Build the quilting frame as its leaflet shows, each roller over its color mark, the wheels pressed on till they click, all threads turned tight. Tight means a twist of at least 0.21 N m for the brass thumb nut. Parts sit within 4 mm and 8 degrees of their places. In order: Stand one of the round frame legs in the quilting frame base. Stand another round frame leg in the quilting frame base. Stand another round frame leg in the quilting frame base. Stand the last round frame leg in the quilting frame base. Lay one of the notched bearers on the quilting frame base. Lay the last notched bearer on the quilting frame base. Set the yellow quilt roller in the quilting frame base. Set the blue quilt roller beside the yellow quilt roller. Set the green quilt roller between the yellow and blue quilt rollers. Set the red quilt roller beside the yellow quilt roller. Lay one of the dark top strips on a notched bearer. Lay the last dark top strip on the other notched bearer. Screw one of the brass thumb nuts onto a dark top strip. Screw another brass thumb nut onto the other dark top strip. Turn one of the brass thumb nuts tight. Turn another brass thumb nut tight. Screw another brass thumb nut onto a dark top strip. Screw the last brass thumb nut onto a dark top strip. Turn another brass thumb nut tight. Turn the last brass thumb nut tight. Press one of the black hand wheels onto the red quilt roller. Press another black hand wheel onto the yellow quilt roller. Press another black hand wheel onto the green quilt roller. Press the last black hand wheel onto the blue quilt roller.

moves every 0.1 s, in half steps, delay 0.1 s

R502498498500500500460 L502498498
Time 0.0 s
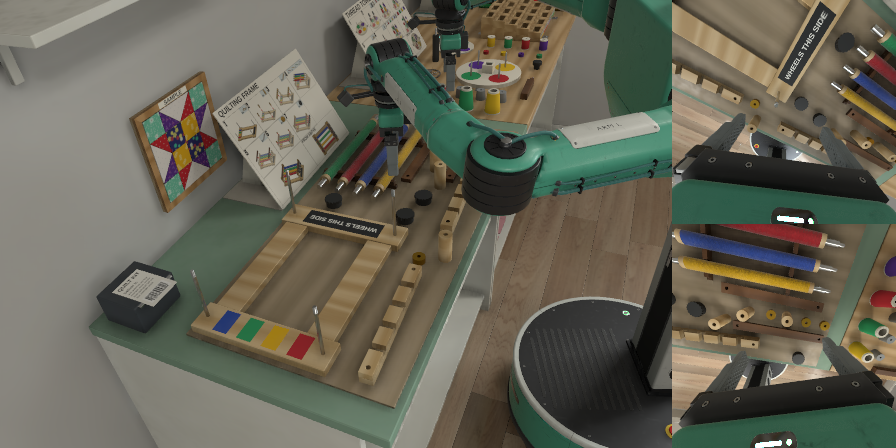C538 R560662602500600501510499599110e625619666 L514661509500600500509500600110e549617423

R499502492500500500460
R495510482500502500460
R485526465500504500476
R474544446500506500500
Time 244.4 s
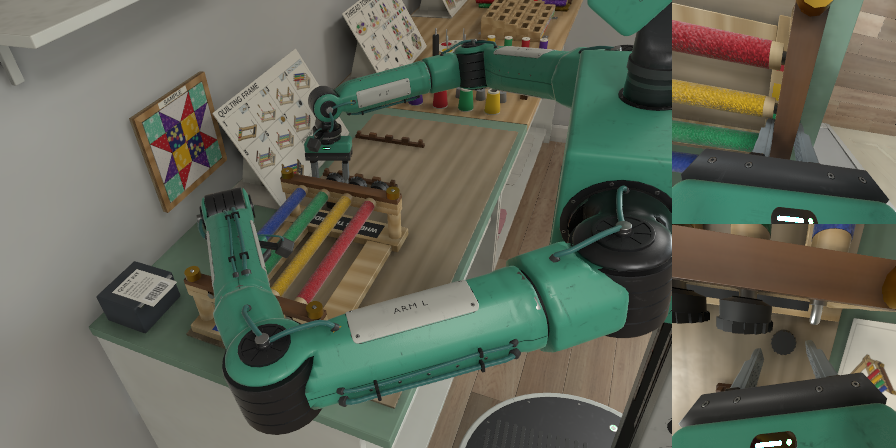C538 R477700546498599489401500517063e571639571 L441689437500600500456500410028e472627349

hold
hold
R504512500
R506526502
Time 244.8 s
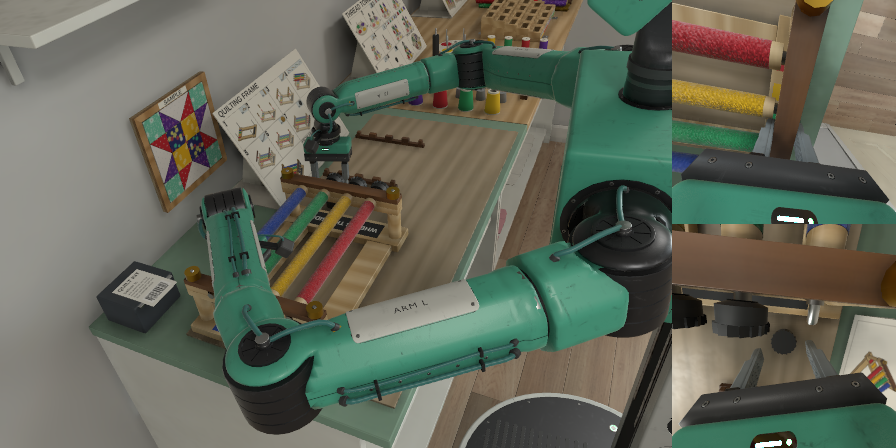C538 R477701546498599490402500518063e570639570 L441689437500600500456500410028e472627349

R504540502
R502546500
R502540496
R502528496500500500460
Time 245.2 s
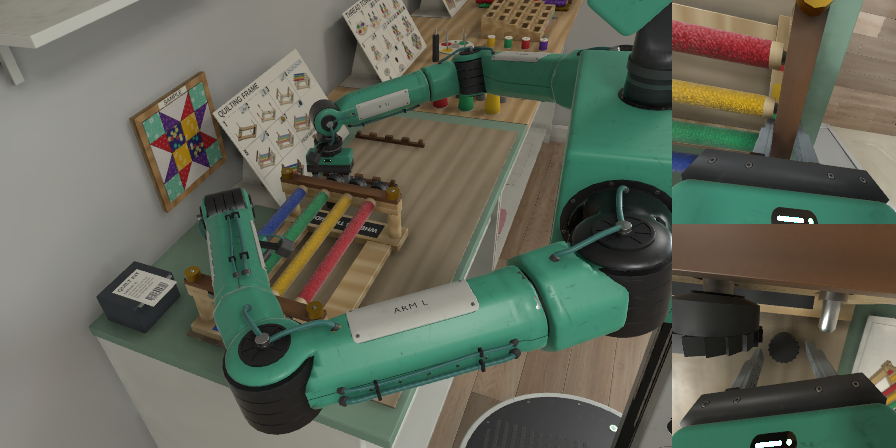C538 R478710546498599489402500518063e570642569 L441689437500600500456500410028e472627349

R502514498500502500460
R504504498500502500460
R504498498500500500490
R502498500500500500490
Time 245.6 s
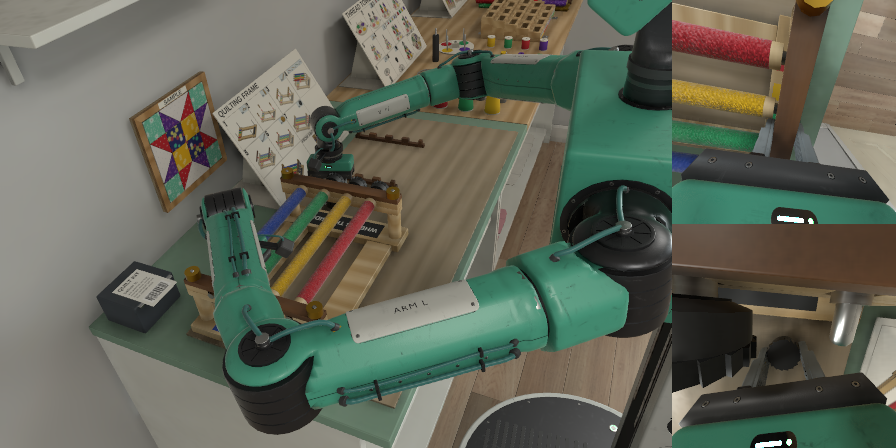C538 R478713546498599489402501519043e570644569 L441689437500600500456500410028e472627349

R502496500500500500490
R502494500
R502490500
R502486500
R502482500
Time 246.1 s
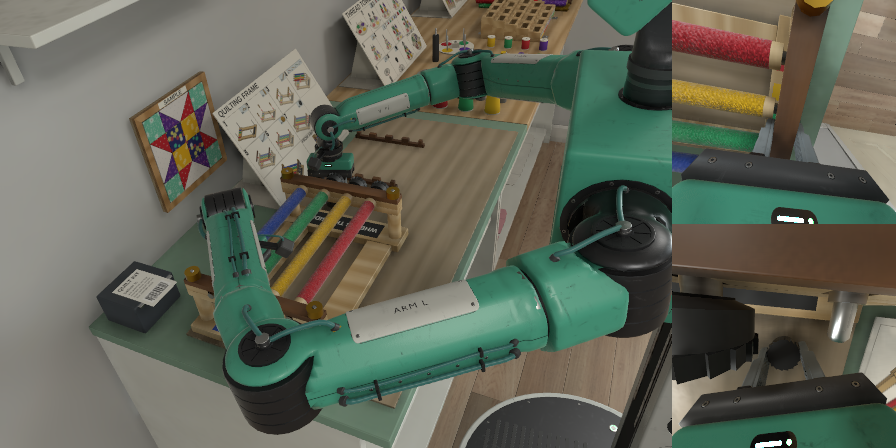C538 R478712546499599489402501519043e570644569 L441689437500600500456500410028e472627349

R502478500498496502500
R500472498489478511500
R498468496475456520500
R498462494465436535500
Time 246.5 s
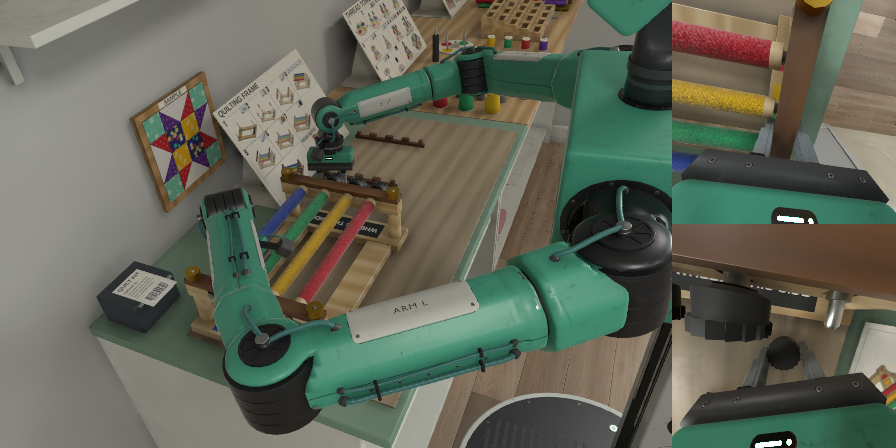C538 R478707546495598483400496507043e572643570 L441689437500600500456500410028e472627349

R497458492459424547500
R496456496458422559500
R492460503463426567500
R490462507468432575500
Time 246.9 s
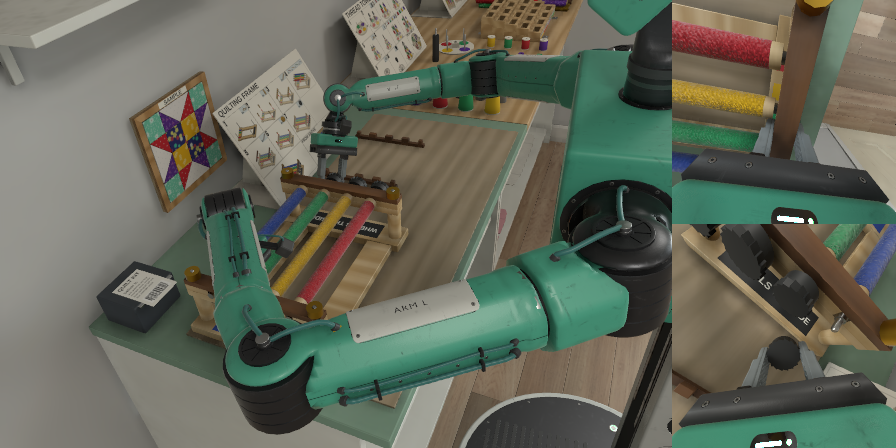C538 R476698545481583447418457461043e580647573 L441689437500600500456500410028e472627349

R490464505470438581500
R492468505473446588500
R494472504473452594500
R494474502477462598500
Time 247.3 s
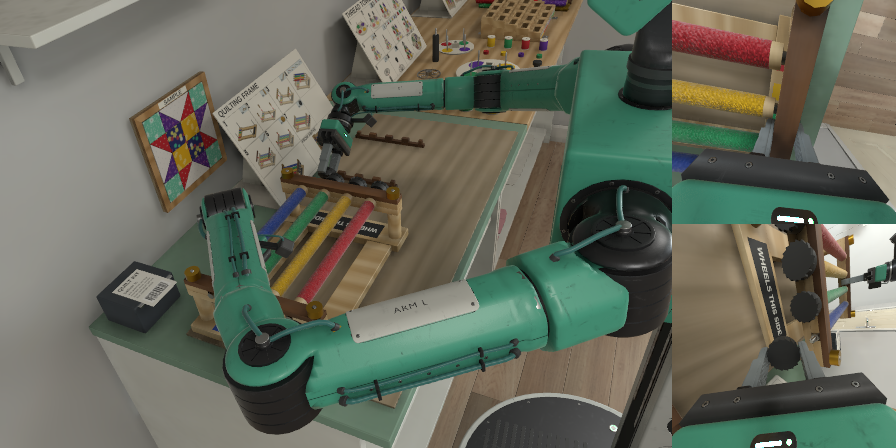C538 R474691547469550419482414453043e583656570 L441689437500600500456500410028e472627348

R496476500479472598500
R500480498483482588500
R502486498487490567500
R502490498493496537500
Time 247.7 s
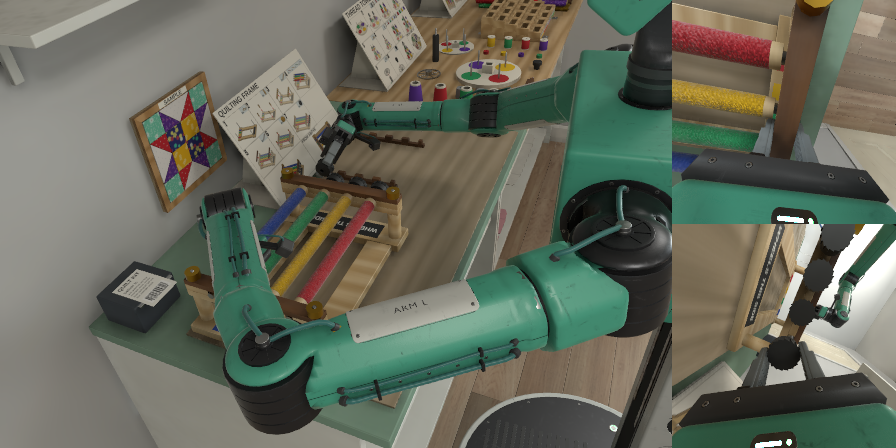C538 R473687547464512408549418470043e579668562 L441689437500600500456500410028e472627348

hold
R502496498502500502500
R502498498
R502498498500500500500
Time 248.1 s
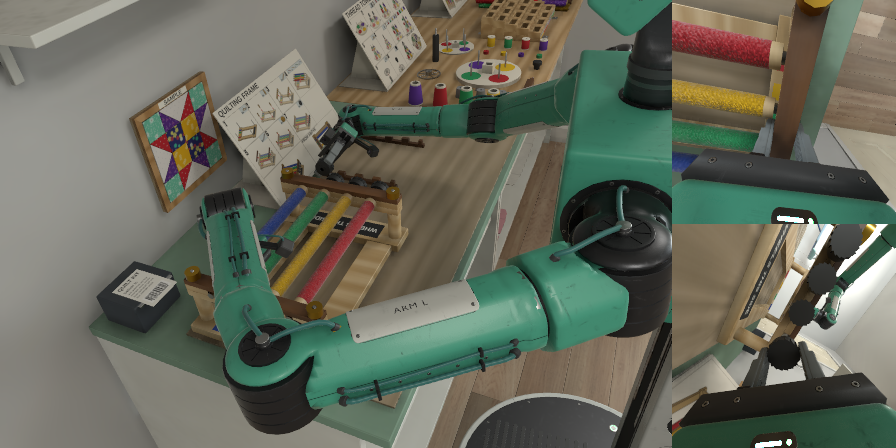C538 R473686547464507407558423472043e578670560 L441689437500600500456500410028e472627349

R500498494
R492498479
R483496461500498500500
R481496455
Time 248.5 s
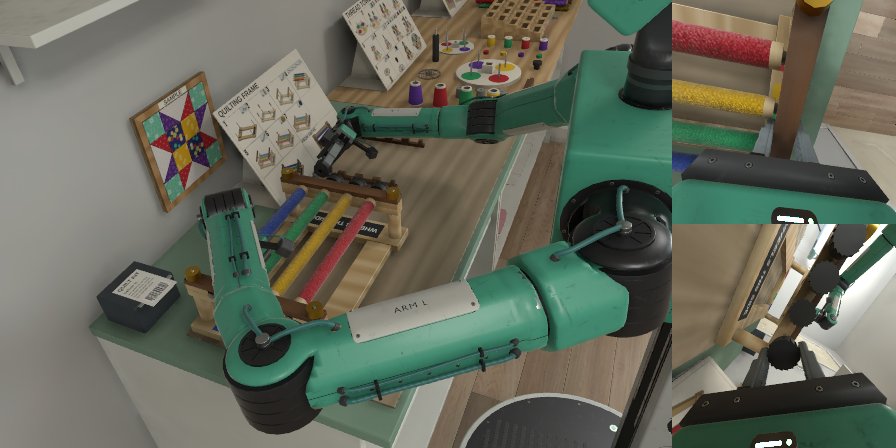C538 R471686544464507407558423472043e578671560 L441689437500600500456500410028e472627349

R483496457
R485498465
R490498473
R495498486
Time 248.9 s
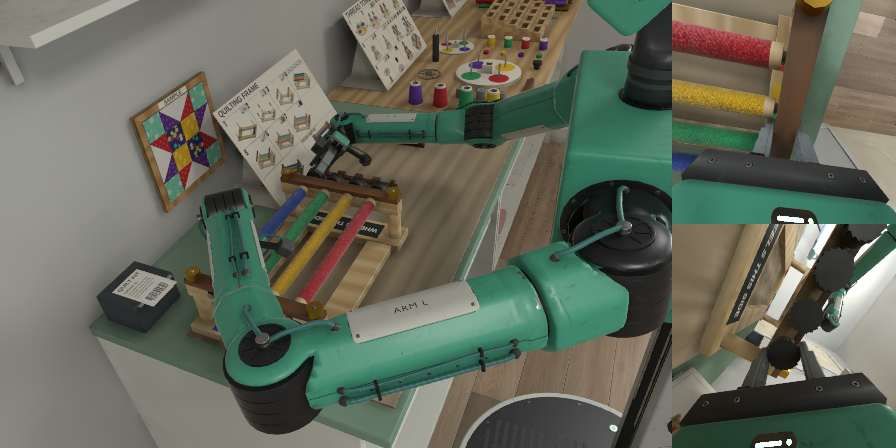C538 R467686536465507407558423473043e576673557 L441689437500600500456500410028e472627349

hold
hold
hold
R497498488
R492498477
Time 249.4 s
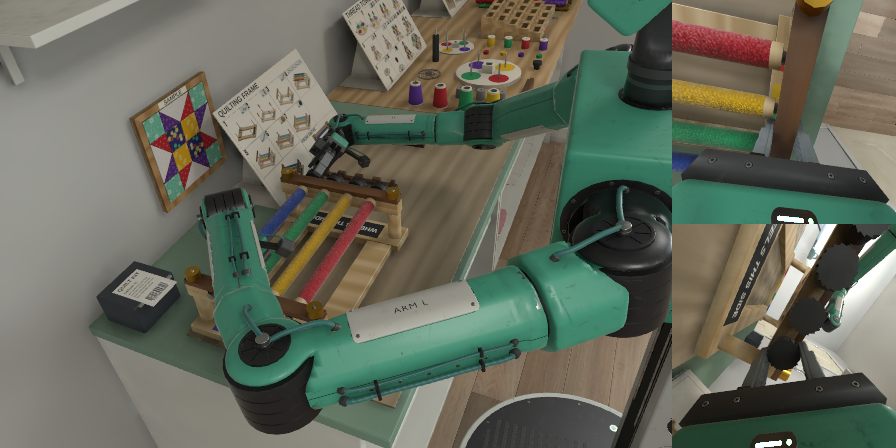C538 R467686535465507407558423473043e575673557 L441689437500600500456500410028e472627349

R490498471
R488498469
R488498469
hold
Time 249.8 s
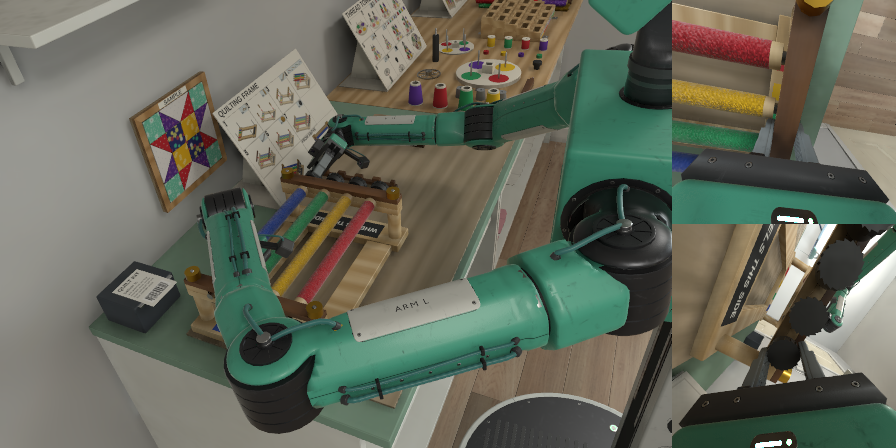C538 R466686533464507407557423472043e575673556 L441689437500600500456500410028e472627348

hold
R494498478
R499498488
R504498498
R508498505
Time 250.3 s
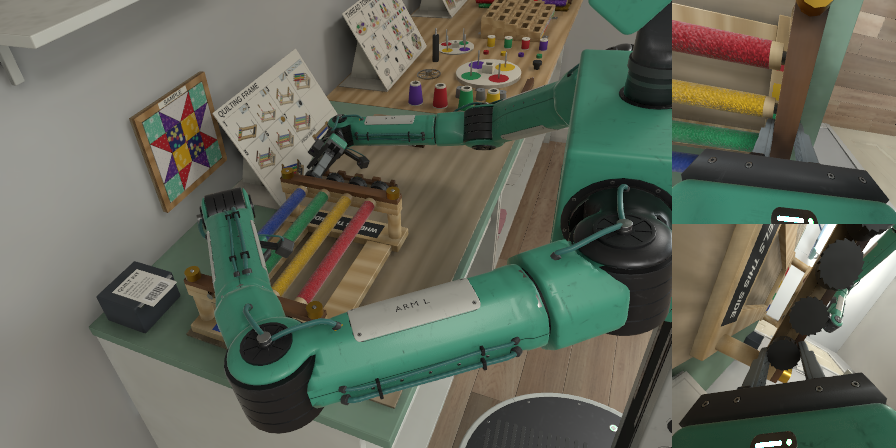C538 R466686533464507407558423472043e575673557 L441689437500600500456500410028e472627348

R509498507
hold
hold
hold
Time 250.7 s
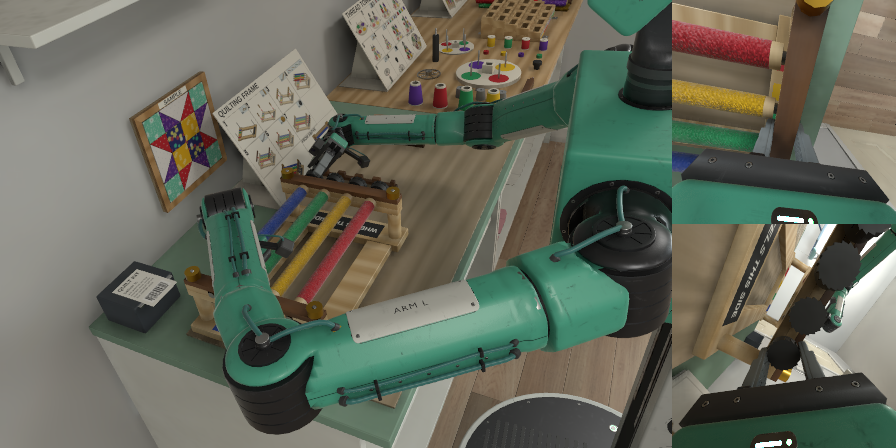C538 R466686534464507407558423472043e575673557 L441689437500600500456500410028e472627349

R504498500500500502516 L502498498500500500518
hold
hold
hold
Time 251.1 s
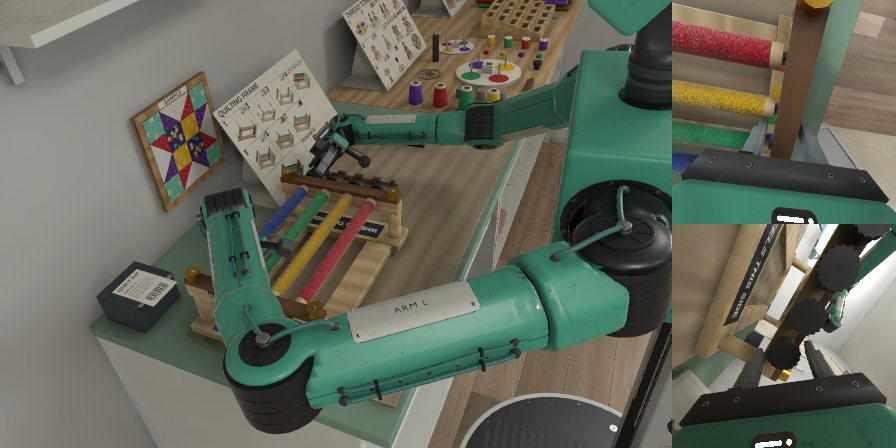C538 R467686535464507407558424472059e576673557 L442689437500600500456500410046e472627349

R504496504 L502490498
R509496517 L502472498
R517486537 L503446486
R526470556 L507420463
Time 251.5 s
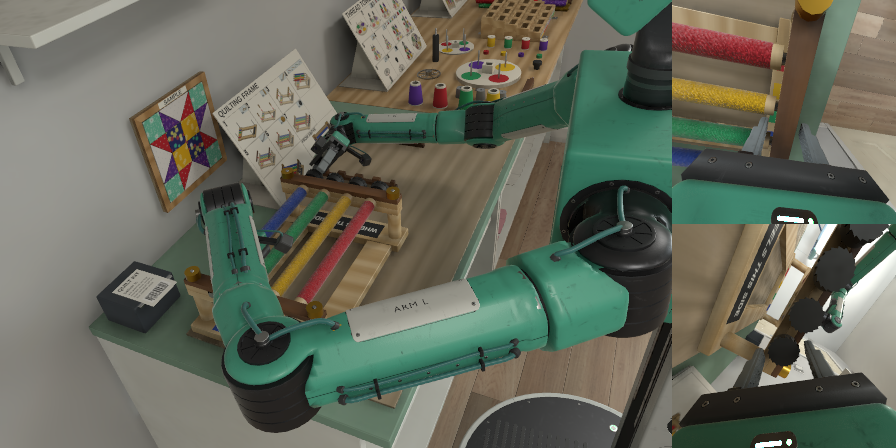C538 R468685538464507407558424472059e576673557 L442685436500600500456500410046e472626348

R536446551514498493500 L511414435500500500540
R546422525539498483500 L515428413500500500540
R554414502556500478532 L515448413500500500532
R562422495562500477500 L511468435
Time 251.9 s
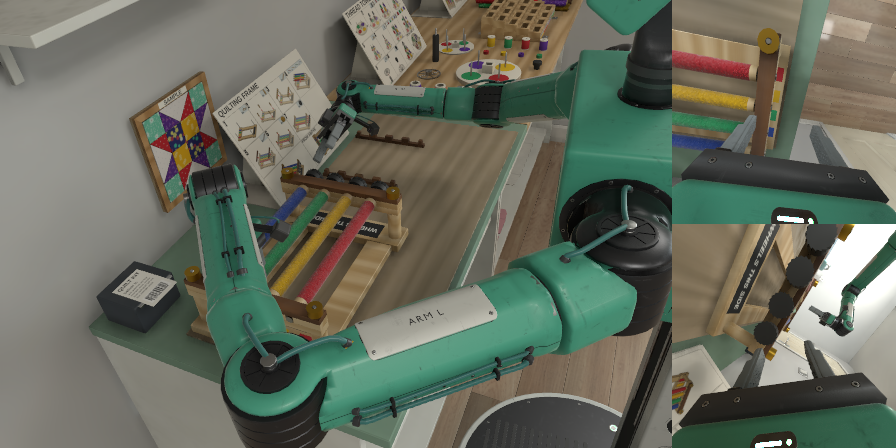C538 R476673546466527410552426458059e582664566 L444669422500600500456500410086e475619336

R554444498562500477500e524450530 L505484465e510490475
R537468505560500475500e506434526 Le504492494
R519486507545500481500e496436520 L500500498
R510492505521500490500e495466508
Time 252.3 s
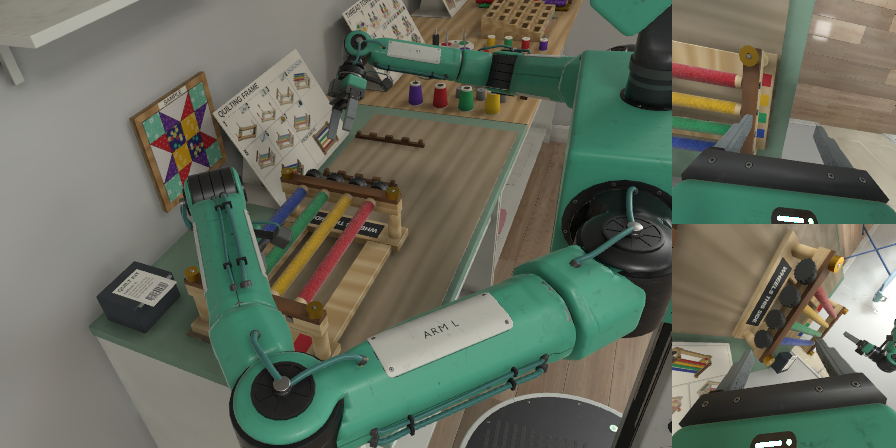C538 R486663547474569433541445427091e591648576 L445666415500600500456500410090e478617328

hold
hold
hold
hold
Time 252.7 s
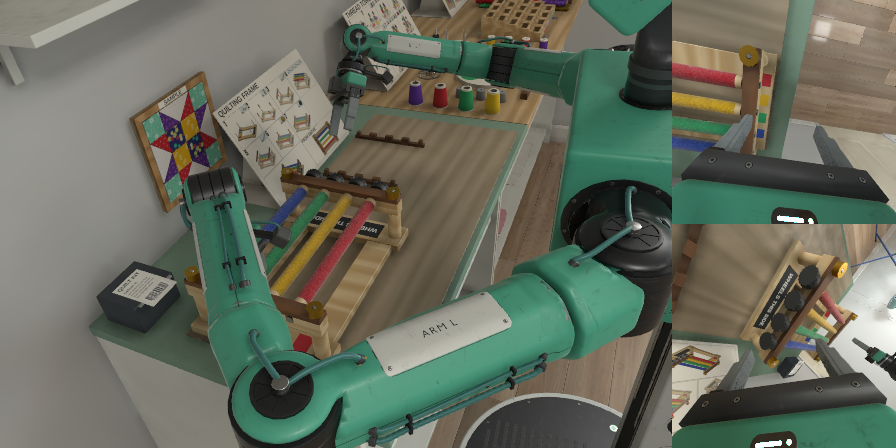C538 R487663547476573436539448425091e591644577 L445666415500600499456500410090e477617328

hold
hold
hold
R502498496
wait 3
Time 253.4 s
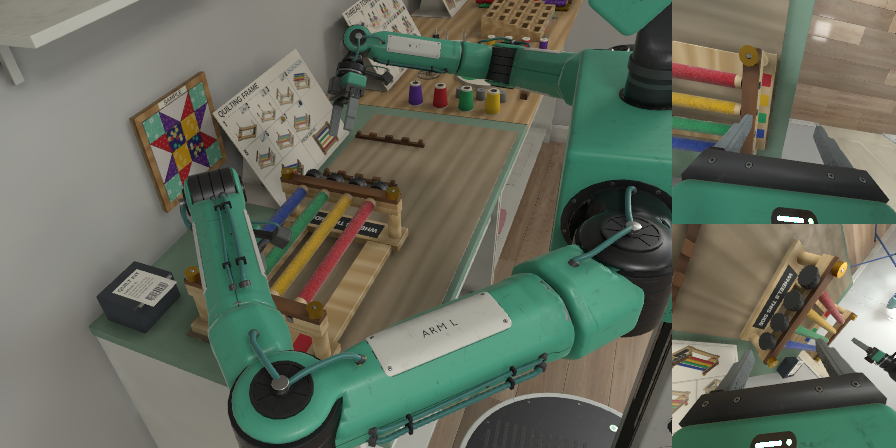C538 R487663547476573436539447425091e591644577 L445666415500600499456500410090e477617328

hold
hold
hold
hold
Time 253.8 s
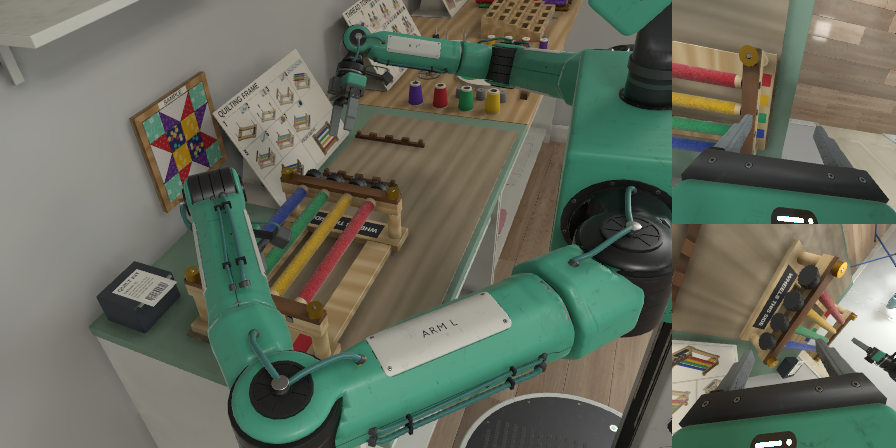C538 R487663547476573436539447425091e591644577 L445666415500600499456500410090e477617328

hold
hold
hold
hold
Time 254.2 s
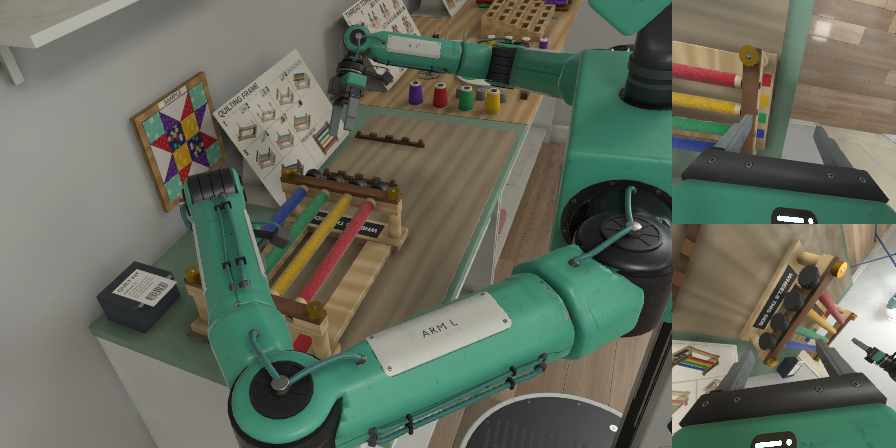C538 R487663547476573436539447425091e591644577 L445666415500600499456500410090e477617328

done
